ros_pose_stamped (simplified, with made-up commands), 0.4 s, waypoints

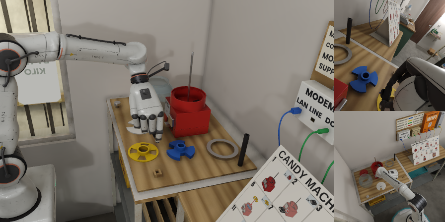R 565 18 81, 11 1 -99, -2 -100 -1, 24, tips 21 35 176, 22 96 178, 9 64 89, -14 61 80, -31 60 72. Base. Camera 312 -829 701, 28 81 -51, 95 -30 5
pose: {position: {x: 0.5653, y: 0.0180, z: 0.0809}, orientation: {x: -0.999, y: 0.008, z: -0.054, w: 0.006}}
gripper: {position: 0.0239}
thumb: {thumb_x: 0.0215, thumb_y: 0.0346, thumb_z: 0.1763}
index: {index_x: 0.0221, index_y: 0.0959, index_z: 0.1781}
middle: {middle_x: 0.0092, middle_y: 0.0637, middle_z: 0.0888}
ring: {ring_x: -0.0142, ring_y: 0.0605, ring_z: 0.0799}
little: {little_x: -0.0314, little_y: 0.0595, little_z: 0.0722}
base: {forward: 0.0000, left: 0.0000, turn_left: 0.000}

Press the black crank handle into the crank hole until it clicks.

pose: {position: {x: 0.5804, y: 0.1024, z: 0.0819}, orientation: {x: -0.960, y: 0.007, z: -0.280, w: 0.014}}
gripper: {position: 0.0087}
thumb: {thumb_x: 0.0230, thumb_y: 0.0534, thumb_z: 0.1717}
index: {index_x: 0.0244, index_y: 0.0769, index_z: 0.1732}
middle: {middle_x: 0.0092, middle_y: 0.0637, middle_z: 0.0887}
ring: {ring_x: -0.0148, ring_y: 0.0602, ring_z: 0.0804}
little: {little_x: -0.0309, little_y: 0.0595, little_z: 0.0721}
